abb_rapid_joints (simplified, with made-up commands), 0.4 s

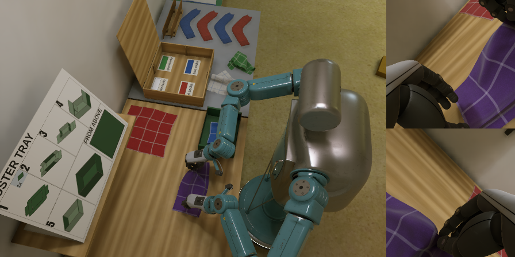R joints 82 -6 -88 88 33 -92 88, 485 123 94, 3 0 -100, 100 6 3, 0, tips 18 43 122, 22 56 125, 5 49 123. L joints 58 76 -69 136 33 -64 68, 437 284 73, 4 0 -100, -100 4 -4, 34, tips 15 -22 124, 21 -71 125, 4 -71 125. Torso joints 251. Base. Camera 358 618 1256, 13 -50 -85, -97 -25 0
T_ROB_R: MoveAbsJ [82.1,-6.4,-87.9,87.6,33.4,-92.4,87.6], v10, fine, tool0;
T_ROB_R: g_MoveTo 0.0;
T_ROB_R: Set_thumb [17.8,43.1,122.4];
T_ROB_R: Set_index [21.9,55.7,124.8];
T_ROB_R: Set_middle [4.7,48.8,122.8];
T_ROB_L: MoveAbsJ [57.7,76.0,-69.2,135.6,32.6,-63.7,67.8], v10, fine, tool0;
T_ROB_L: g_MoveTo 34.0;
T_ROB_L: Set_thumb [15.3,-22.1,124.1];
T_ROB_L: Set_index [21.0,-71.1,125.5];
T_ROB_L: Set_middle [4.1,-71.2,125.3];
Set_torso [251.4];
Set_base [0.0,0.0,0.0];

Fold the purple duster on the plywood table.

T_ROB_R: MoveAbsJ [86.7,-7.6,-86.7,88.4,35.8,-94.7,88.0], v100, fine, tool0;
T_ROB_R: Set_thumb [18.6,64.1,112.4];
T_ROB_R: Set_index [19.8,37.9,116.7];
T_ROB_R: Set_middle [4.9,44.6,120.7];
T_ROB_L: MoveAbsJ [57.7,76.0,-69.2,135.7,32.6,-63.7,67.8], v10, fine, tool0;
T_ROB_L: g_MoveTo 34.4;
T_ROB_L: Set_thumb [15.3,-22.2,124.1];
T_ROB_L: Set_index [21.0,-71.5,125.2];
T_ROB_L: Set_middle [4.0,-71.5,125.3];
Set_base [-0.1,0.0,0.0];
